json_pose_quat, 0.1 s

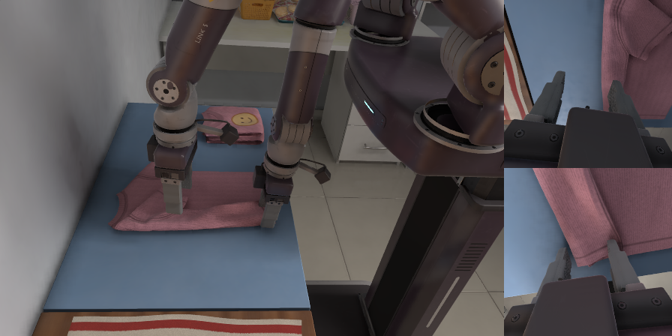R 301 44 802, 10 -3 -99, 0 -100 3, 50. L 478 115 910, 0 0 -100, -16 -99 0, 60. Base. Camera 410 660 1391, -9 -79 -60, -100 5 7
{"right": {"position": [0.301, 0.044, 0.802], "rotation": [0.016, 0.999, 0.002, 0.052], "gripper": 0.050}, "left": {"position": [0.478, 0.115, 0.910], "rotation": [0.001, 0.997, -0.082, -0.002], "gripper": 0.060}, "base": [0.000, 0.000, 0.000]}

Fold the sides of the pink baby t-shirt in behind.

{"right": {"position": [0.300, 0.043, 0.802]}, "left": {"position": [0.478, 0.115, 0.911]}}
